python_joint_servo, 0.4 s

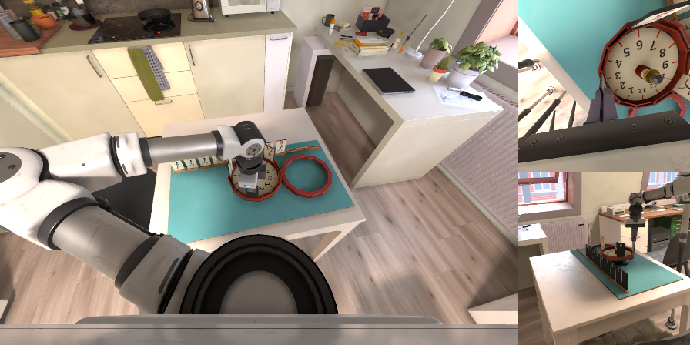R joints -73 104 96 139 88 74 -149, 565 24 893, 5 0 -100, 99 -11 5, 2. Torso joints 639. Base. Head 0 54. Camera 240 0 1421, 59 0 -81, 0 -100 0
arm.servo_j([-1.278, 1.809, 1.678, 2.429, 1.533, 1.299, -2.596])
arm.gripper.move(0.002)
torso.move(0.639)
base.move(0.000, 0.000, 0.000)
head.move(0.000, 0.945)

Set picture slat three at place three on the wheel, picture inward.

arm.servo_j([-1.268, 1.816, 1.668, 2.412, 1.494, 1.315, -2.582])
arm.gripper.move(0.000)
torso.move(0.638)
